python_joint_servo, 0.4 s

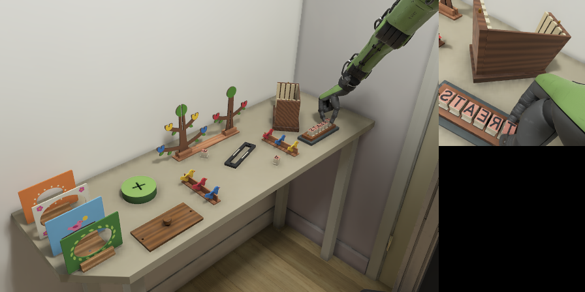R joints -45 38 19 33 114, -150 -595 43, 15 26 -95, 16 -96 -23, 8, tips 16 30 124, 16 61 126, 6 45 62, -10 43 56. Torso joints 899. Base. Camera 1010 310 818, -50 -68 -54, -81 58 2
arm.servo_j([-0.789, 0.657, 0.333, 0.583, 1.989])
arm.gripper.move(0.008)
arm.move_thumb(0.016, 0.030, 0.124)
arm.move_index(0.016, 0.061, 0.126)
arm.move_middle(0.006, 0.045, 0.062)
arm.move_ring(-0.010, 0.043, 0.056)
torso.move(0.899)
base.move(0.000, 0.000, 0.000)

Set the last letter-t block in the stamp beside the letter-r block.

arm.servo_j([-0.774, 0.653, 0.315, 0.586, 1.978])
arm.gripper.move(0.000)
arm.move_thumb(0.017, 0.043, 0.120)
arm.move_index(0.018, 0.046, 0.121)
arm.move_ring(-0.010, 0.043, 0.055)
